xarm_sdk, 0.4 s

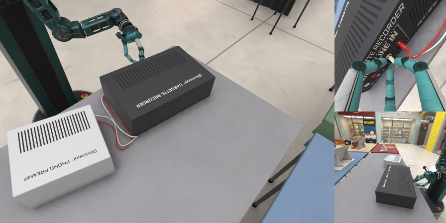R 502 229 887, 66 -29 -70, -70 12 -71, 20, tips 0 -18 152, 16 9 152, -16 9 152. Base. Camera 1076 -381 1563, -33 52 -79, 80 60 6
arm.set_servo_cartesian([502.1, 228.6, 887.1, -134.5, -7.4, -106.8])
arm.set_gripper_position(114)
arm.move_thumb(0.0, -18.0, 152.3)
arm.move_index(15.9, 9.2, 152.3)
arm.move_middle(-16.0, 9.2, 152.3)
base.move(0.0, 0.0, 0.0)

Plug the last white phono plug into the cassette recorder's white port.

arm.set_servo_cartesian([482.6, 236.1, 921.6, -134.1, -7.3, -107.0])
arm.set_gripper_position(245)
arm.move_thumb(0.0, -31.6, 152.3)
arm.move_index(27.3, 15.4, 152.3)
arm.move_middle(-27.3, 15.4, 152.3)
base.move(0.1, 0.0, 0.0)
